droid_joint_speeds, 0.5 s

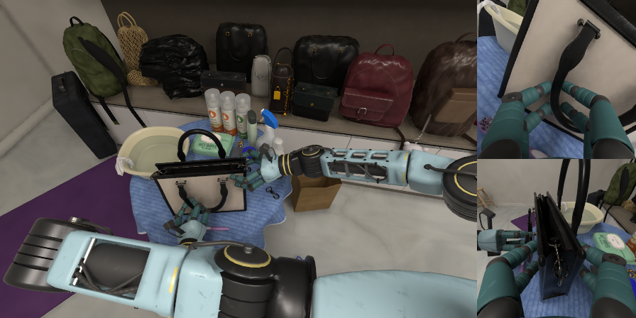R joints 87 -22 -123 54 27 21 161, 415 343 686, -7 92 -38, 100 7 0, 46, tips 19 -32 130, 19 30 130, -19 34 131, -19 -34 131. L joints 39 97 -119 123 -64 -78 -88, 314 473 597, 92 33 -22, 40 -76 52, 10, tips 19 14 130, 19 -13 130, -19 -13 130, -19 14 130. Torso joints 439. Camera 25 210 1265, 59 20 -78, 24 -97 -6

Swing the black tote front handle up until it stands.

[0.00, 0.00, 0.00, 0.00, 0.00, 0.00, 0.00, 0.72, 0.000, 0.000, 0.000, 0.000, 0.000, 0.000, 0.000, 0.000, 0.000, 0.000, 0.000, 0.000, 0.00, -0.01, 0.00, -0.01, 0.01, 0.00, 0.00, 1.00, 0.000, -0.005, -0.001, 0.000, 0.007, -0.003, 0.000, 0.007, -0.003, 0.000, -0.008, -0.003, 0.000]
